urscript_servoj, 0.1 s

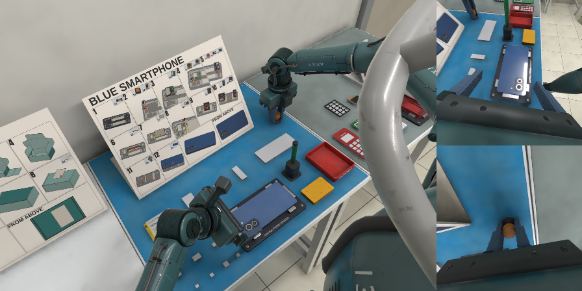R joints 74 55 -96 60 -89 69 -160, 515 -468 818, 0 0 -100, -25 -97 0, 23. L joints 47 23 -70 101 76 -55 -47, 380 -96 885, -7 -74 -67, -95 25 -17, 110. Torso joints 416. Base. Camera 151 191 1525, 46 -48 -75, -77 -64 -7
servoj([1.2836, 0.9645, -1.6690, 1.0494, -1.5509, 1.1980, -2.7988]) # right
rq_move(202) # right
servoj([0.8280, 0.3947, -1.2176, 1.7595, 1.3287, -0.9621, -0.8141]) # left
rq_move(0) # left
set_torso([0.416])
set_base([0.000, 0.000, 0.0000])

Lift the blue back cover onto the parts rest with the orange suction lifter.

servoj([1.3009, 0.9774, -1.6666, 1.0707, -1.5545, 1.2160, -2.7903]) # right
rq_move(255) # right
servoj([0.8277, 0.3952, -1.2175, 1.7605, 1.3283, -0.9620, -0.8138]) # left
